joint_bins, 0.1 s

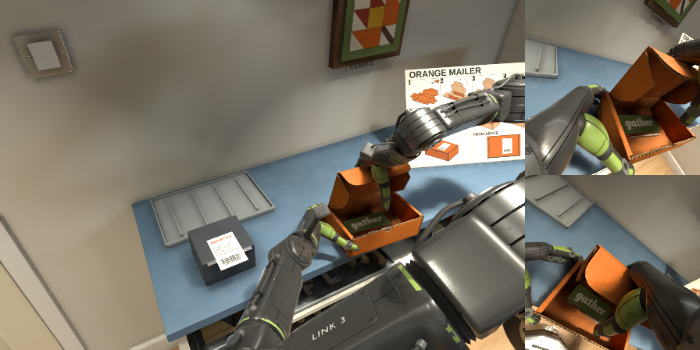R joints 76 13 -89 110 46 -98 97, 413 34 112, -10 0 -99, 99 -5 -10, 93, tips 15 -5 124, 21 102 126, 4 104 125, -12 100 121, -28 104 103. L joints 14 57 -46 109 97 -15 20, 409 117 42, -7 -87 -49, -100 8 0, 96, tips 15 22 117, 21 -119 116, 5 -116 120, -12 -115 117, -28 -106 101. Torso joints 384. Base. Camera -57 514 620, 75 -33 -58, -42 -91 -4

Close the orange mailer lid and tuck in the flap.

129 129 129 124 128 132 122 243 128 128 128 128 128 128 128 128 128 128 128 128 128 128 128 133 127 125 126 117 129 141 255 128 127 129 128 129 129 128 128 128 128 128 128 128 128 128 128 128 128 128
